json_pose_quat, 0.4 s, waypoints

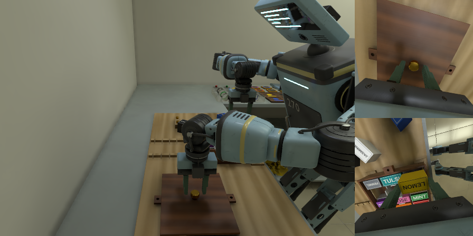R 335 -80 147, 0 1 -100, -100 1 0, 71. L 578 292 53, -1 0 -100, -100 1 1, 45. Base. Camera 663 809 511, -5 -92 -39, -100 5 2
{"right": {"position": [0.335, -0.080, 0.147], "rotation": [0.002, -0.702, 0.712, 0.002], "gripper": 0.071}, "left": {"position": [0.578, 0.292, 0.053], "rotation": [0.003, 0.705, -0.709, -0.001], "gripper": 0.045}, "base": [0.000, 0.000, 0.000]}

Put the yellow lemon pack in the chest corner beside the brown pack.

{"right": {"position": [0.334, -0.080, 0.143], "rotation": [0.005, -0.702, 0.712, -0.001], "gripper": 0.068}, "left": {"position": [0.579, 0.292, 0.054]}}
